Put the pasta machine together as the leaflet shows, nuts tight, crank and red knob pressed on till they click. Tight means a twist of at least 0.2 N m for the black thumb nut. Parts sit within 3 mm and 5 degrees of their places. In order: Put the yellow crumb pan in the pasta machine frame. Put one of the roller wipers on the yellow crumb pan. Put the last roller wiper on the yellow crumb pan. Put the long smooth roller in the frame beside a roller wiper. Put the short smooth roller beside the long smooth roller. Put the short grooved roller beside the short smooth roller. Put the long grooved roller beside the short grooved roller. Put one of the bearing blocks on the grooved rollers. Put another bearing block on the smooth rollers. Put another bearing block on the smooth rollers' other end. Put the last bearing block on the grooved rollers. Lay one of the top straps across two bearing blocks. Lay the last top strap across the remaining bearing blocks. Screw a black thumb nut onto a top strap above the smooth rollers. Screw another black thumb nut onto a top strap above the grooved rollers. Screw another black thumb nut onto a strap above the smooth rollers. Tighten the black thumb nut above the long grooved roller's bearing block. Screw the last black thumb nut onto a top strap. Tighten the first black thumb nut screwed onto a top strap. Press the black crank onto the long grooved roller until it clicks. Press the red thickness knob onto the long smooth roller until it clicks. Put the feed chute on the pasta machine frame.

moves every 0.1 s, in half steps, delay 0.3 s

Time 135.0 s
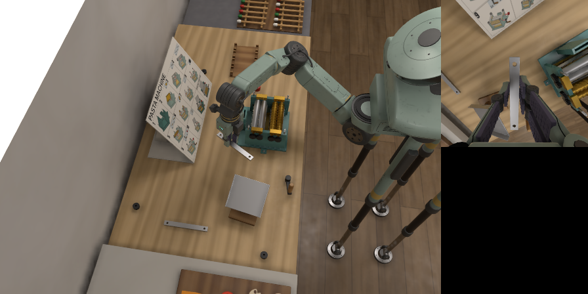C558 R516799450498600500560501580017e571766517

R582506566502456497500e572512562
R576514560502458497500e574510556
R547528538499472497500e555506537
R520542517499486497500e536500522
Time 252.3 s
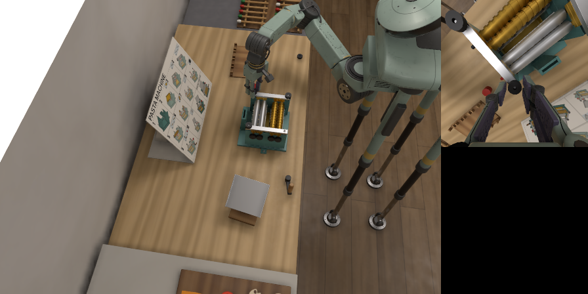C558 R537810514500600500441500419031e590774582

R499500502500380500500e496508500
R499500502500390500469
R498500499500428500500
hold
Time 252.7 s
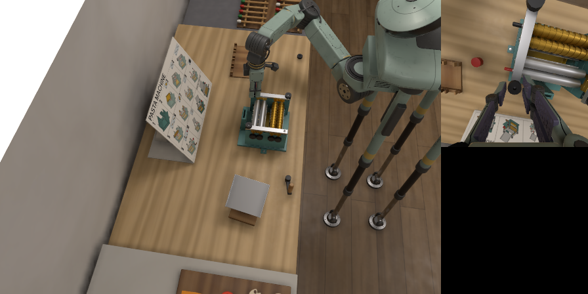C558 R537810514500600500526500403031e590775582

hold
R500500500500500500500
hold
hold
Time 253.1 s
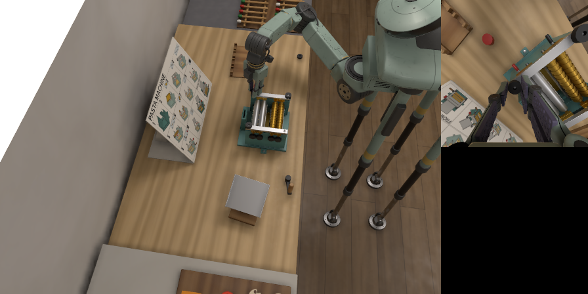C558 R537810514500600500563500423024e587779582

hold
R500500500500550500500e516472500
R500500500500600500500
R500500500500618500500
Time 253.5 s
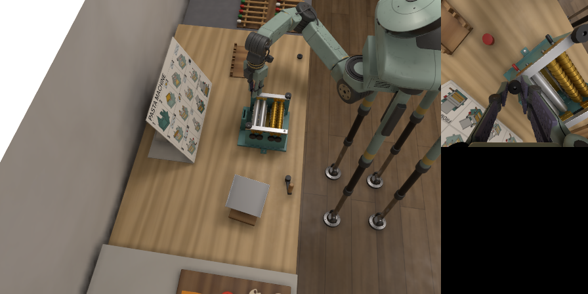C558 R537810514500600500564500423023e587779582

R500500500500618500500
R500500500500620500500e520464493
R500500500500620500500e515474495
R500500500500622500500e507488497
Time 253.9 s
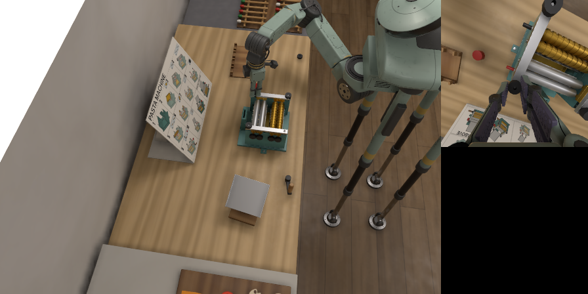C558 R537810514500600500500500400023e593768582

R501500498500620500500e498500499
R501500498500620500500e498500499
R501500498500618500500e498500499
R500500500500618500500e496504500
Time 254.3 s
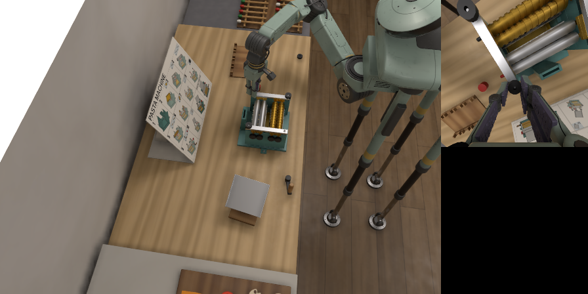C558 R537810514500600500422500438023e595765581

R500500500500620500500e497500498
R500500500500620500500e499498497
R498500499500622500500e497502498
R498500499500622500500e496504500
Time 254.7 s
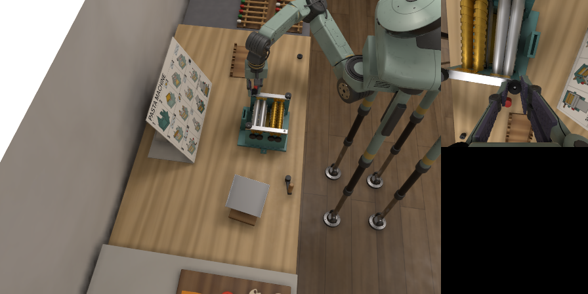C558 R537810514500600500402500522023e595765581

R498500499500620500500e498498499
R498500499500618500500e498500499
R500500500500620500500e497506501
R500500500500618500500e500500500
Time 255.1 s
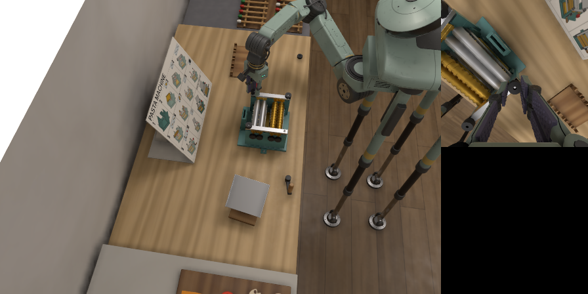C558 R537810513500600500456500590023e595765581

R500500500500618500500e500500500
R500500500500618500500e502498501
R500500500500618500500e504494500
R500500500500620500500e502500501
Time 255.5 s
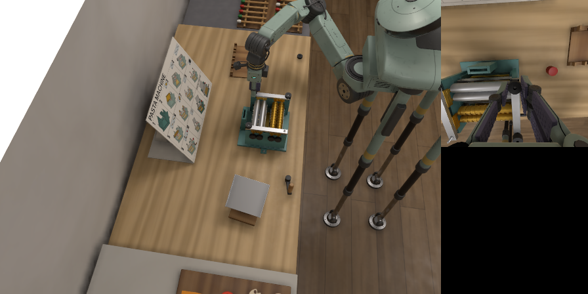C558 R537810513500600500543500590023e594766581

R500500500500622500500e508488498
R500500500500620500500e508488498
R500500500500612500510e512482496
R500500500500572500508
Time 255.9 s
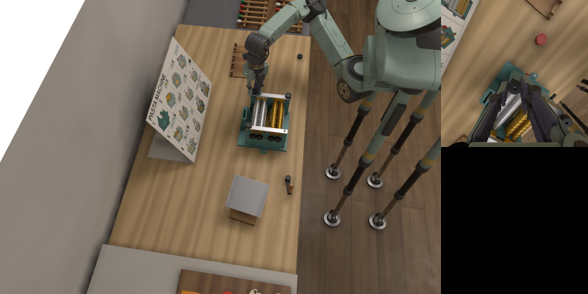C558 R537810513500600500597500524023e595764580

hold
hold
R499500502500492500500
R500500500500450500500
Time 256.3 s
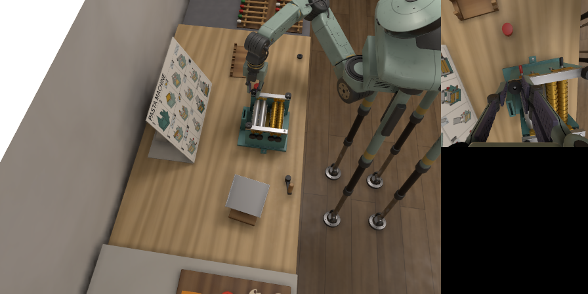C558 R537810513500600500592500460031e597761580

R501500498500406500500e474546512
R500500500500382500500
R500500500500380500500
R501500498500382500500e482532503
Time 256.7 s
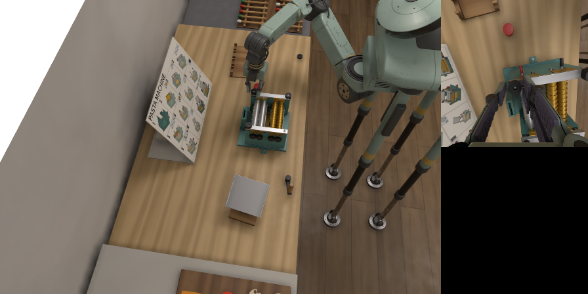C558 R537810513500600500599500484031e594766581

R501500498500382500500e487522502
R500500500500380500500e497506501
R500502500500380500500e504494500
R500500500500382500500e500500500
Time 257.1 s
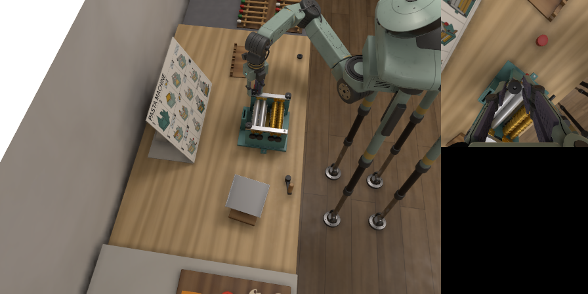C558 R537810513500600500575500566031e590774582

R500500500500382500500e502498501
R500500500500382500500e497506501
R502500501500382500500e499504502
R500500500500380500500e504494500
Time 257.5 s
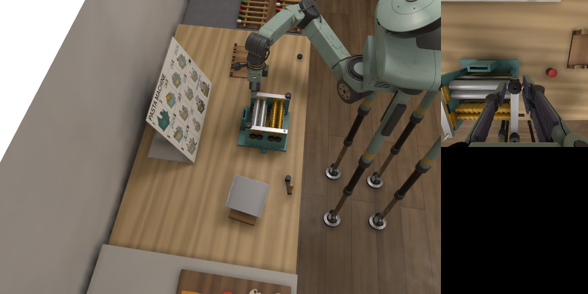C558 R537810513500600500494500600031e590774582

R500500500500380500500e500500500
R500500500500378500500e500502500
R499500502500380500500e504494500
R502500501500380500500e500502500
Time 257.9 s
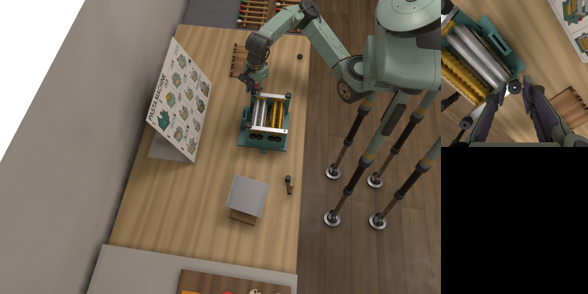C558 R537810513500600500419500559031e590774582

R502500501500380500500e500500500
R499500502500380500500e503498502
R499498502500380500500e498500499
R500500500500380500500e498500499
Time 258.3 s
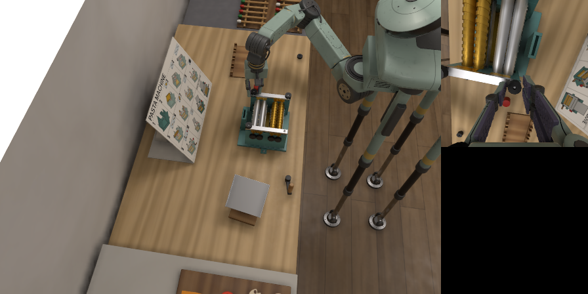C558 R537810513500600500403500474031e590774582

R498500499500382500500e498500499
R500500500500378500500e499498497
R500500500500378500500e501498498
R500500500500382500500e496506500
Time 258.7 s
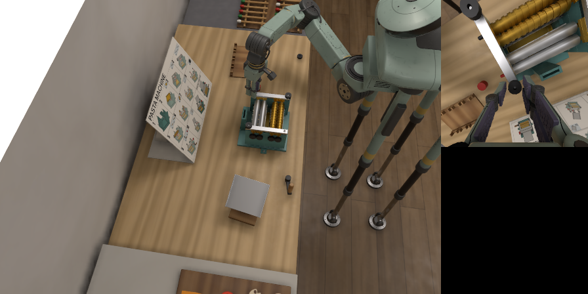C558 R537810514500600500460500408031e590774582

R500500500500390500469
R498500499500430500500
R498502499500474500500
hold
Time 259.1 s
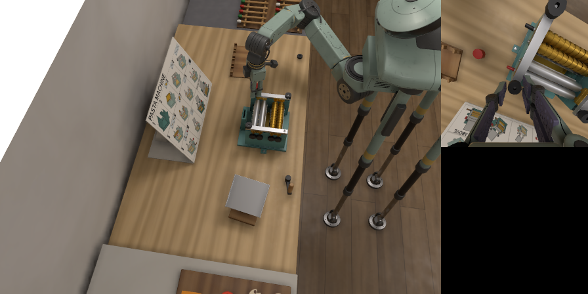C558 R537810514500600500546500411031e589777583

hold
hold
hold
hold
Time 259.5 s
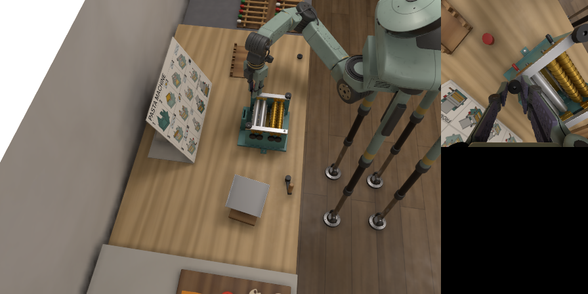C558 R537810514500600500564500423024e588778582

hold
hold
R502500501500550500500e514474499
R502500501500600500500
